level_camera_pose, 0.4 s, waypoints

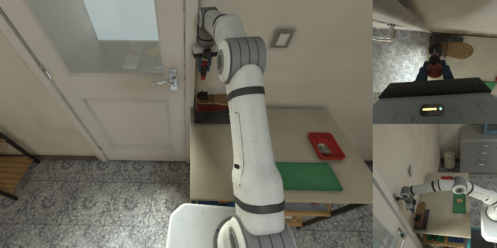R 85 479 744, 1 100 4, 99 -1 14, 31. Base. Head 5 50. Camera 820, 0 77 64, 100 0 0
R521620436501600504599499514031 B500500500 E500500

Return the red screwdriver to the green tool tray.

R521621436501600503600499500022 E500499
